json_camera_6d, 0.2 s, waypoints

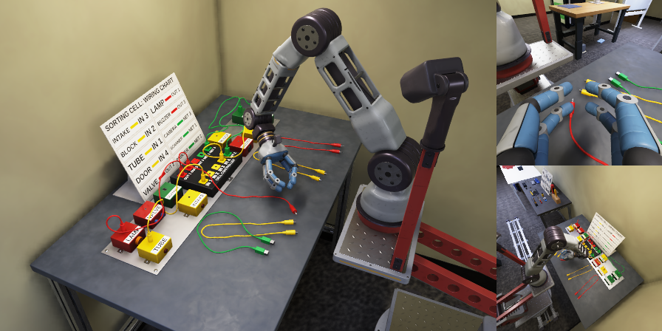R 118 59 1308, 35 87 -35, -91 22 -35, 19, tips 18 -17 146, 18 17 146, -18 17 146, -18 -17 147. Base. Camera 930, -2 -80 -60
{"arm": {"position": [0.118, 0.059, 1.308], "rotation": [0.224, -0.443, -0.868, -0.911, 0.220, -0.348], "gripper": 0.019, "thumb": [0.018, -0.017, 0.146], "index": [0.018, 0.017, 0.146], "middle": [-0.018, 0.017, 0.146], "ring": [-0.018, -0.017, 0.147]}, "base": [0.000, 0.000, 0.000]}

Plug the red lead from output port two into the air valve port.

{"arm": {"position": [0.137, 0.082, 1.314], "rotation": [0.141, -0.487, -0.862, -0.936, 0.219, -0.277], "gripper": 0.019, "thumb": [0.018, -0.017, 0.146], "index": [0.018, 0.018, 0.146], "middle": [-0.018, 0.017, 0.147], "ring": [-0.018, -0.018, 0.147]}, "base": [0.000, 0.000, 0.000]}
